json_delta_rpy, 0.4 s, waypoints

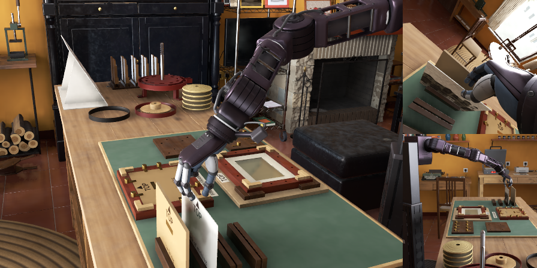R 545 -534 174, 0 0 -100, 65 -76 -1, 16, tips 13 25 105, 20 54 105, 5 54 105, -8 34 56, -18 33 50. Base. Camera 1234 -292 568, -89 -31 -35, -33 94 2

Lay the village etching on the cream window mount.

{"arm": {"position": {"x": -0.6, "y": -0.4, "z": -30.2}, "rotation": {"roll": -0.4, "pitch": -0.4, "yaw": -0.5}, "thumb": {"thumb_x": 0.1, "thumb_y": 0.0, "thumb_z": 0.0}, "index": {"index_x": 0.0, "index_y": 0.1, "index_z": 0.0}, "middle": {"middle_x": 0.0, "middle_y": 0.0, "middle_z": 0.8}, "ring": {"ring_x": -0.8, "ring_y": 0.0, "ring_z": -0.3}, "little": {"little_x": 0.3, "little_y": 0.0, "little_z": 0.6}}, "base": {"forward": -0.1, "left": -0.1, "turn_left": 0.0}}
